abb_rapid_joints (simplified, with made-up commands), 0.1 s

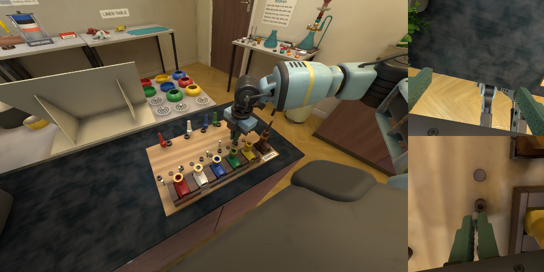R joints 137 62 -112 113 -90 77 -50, 480 -321 53, 1 0 -100, -98 -18 -1, 7. L joints 153 58 -94 116 113 -101 60, 438 271 261, 0 0 -100, 0 -100 0, 110. Torso joints 278. Base. Head -29 48. Camera 222 -38 467, 59 -32 -74, -48 -88 0
T_ROB_R: MoveAbsJ [137.1,61.9,-112.5,113.4,-89.7,76.7,-49.8], v10, fine, tool0;
T_ROB_R: g_MoveTo 6.9;
T_ROB_L: MoveAbsJ [153.4,57.7,-93.8,116.1,112.7,-101.3,60.2], v10, fine, tool0;
T_ROB_L: g_MoveTo 110.0;
Set_torso [277.9];
Set_base [0.0,0.0,0.0];
Set_head [-28.9,48.0];

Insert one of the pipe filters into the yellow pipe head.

T_ROB_R: MoveAbsJ [140.4,63.4,-109.9,115.2,-86.6,81.4,-51.2], v200, fine, tool0;
T_ROB_R: g_MoveTo 7.3;
T_ROB_L: MoveAbsJ [153.4,57.7,-93.8,116.1,112.8,-101.3,60.3], v10, fine, tool0;
